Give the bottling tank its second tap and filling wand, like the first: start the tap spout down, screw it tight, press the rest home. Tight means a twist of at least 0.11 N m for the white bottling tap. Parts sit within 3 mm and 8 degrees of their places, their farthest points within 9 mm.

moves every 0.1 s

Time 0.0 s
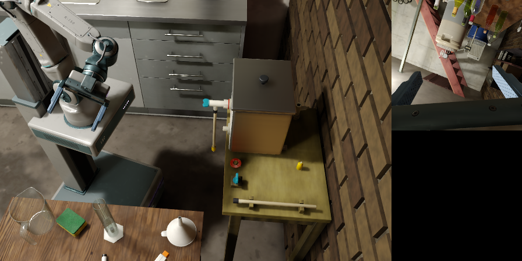C552 R412688403470523407588543482110e357648499

R500500500500500500496
R504502500501499500500
R509506501503497500490
R520512502506494500500
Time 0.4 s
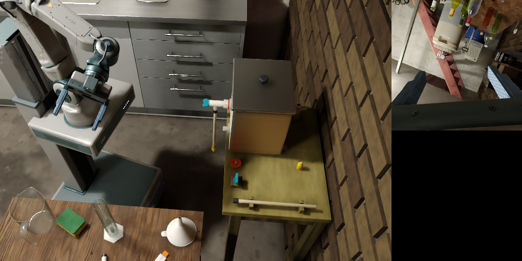C552 R414690403472524407589544484096e357647498

R530519503509490500484
R542527504512486500500
R551534506514483499488
R557537508515480499500
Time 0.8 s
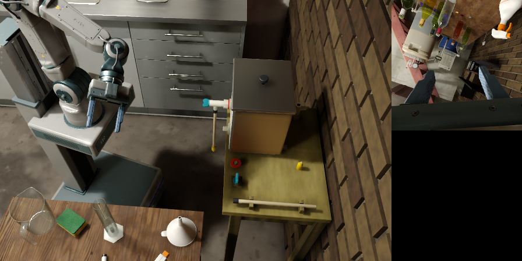C552 R430701405489539409589544508068e363646494

R558539509516479500493
R557540511516478500500
R556542512516477500500
R554543514515476499500
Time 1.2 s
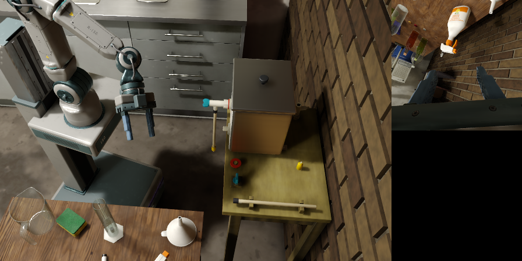C552 R455718410516560421581538545061e373644489

R553545516515475499500
R552545518514474499500
R551545518513474497500
R550545517511474495500
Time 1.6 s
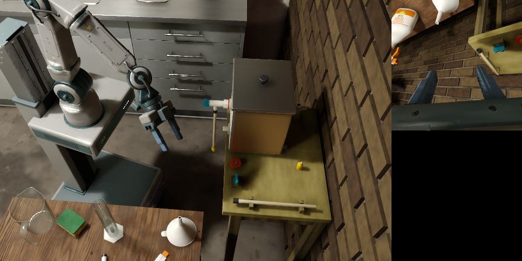C552 R477737418541573446559524577061e388644484

R550544517510473493500
R550544517509473492500
R549542516508474490500e556518475
R543538515506477489500
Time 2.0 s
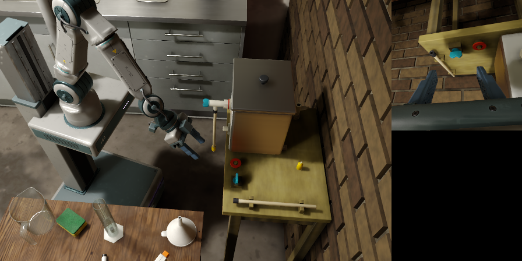C552 R500758426567571480523506597061e411649475

R535531512505481490500
R526523509503485493500
R517515505502490495500
R509508503501495497500
